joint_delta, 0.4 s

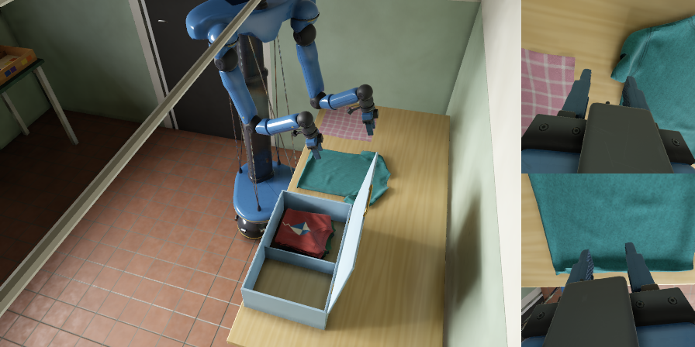R joints -31 13 108 10 -105 -12, 467 54 116, 15 27 -95, 73 -68 -8, 46. L joints 17 11 117 -7 -114 22, 487 362 141, 19 17 -97, 67 -75 0, 46. Torso joints 657. Base. Camera 1692 -834 1469, -65 30 -70, 47 88 -7

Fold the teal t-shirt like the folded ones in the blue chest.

R468491504476502531496 L499517456506517506500 B500500500
